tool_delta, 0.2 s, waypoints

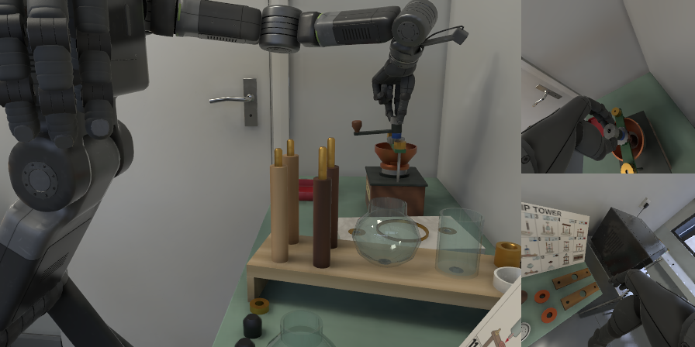R -110 29 278, 0 100 0, 36 0 -93, 96, tips 15 -12 123, 21 106 124, 4 106 125, -13 107 122, -28 104 102. L 306 148 1003, 1 100 0, 6 0 -100, 20, tips 14 -29 124, 24 -63 125, 6 -65 125, -10 -43 56, -22 -42 51. Base. Camera 377, -1 26 96, 100 3 0

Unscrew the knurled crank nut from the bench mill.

R500500500 L500500500500500494501t500501500i500499500m500499500r500500500l500500500 B500500500
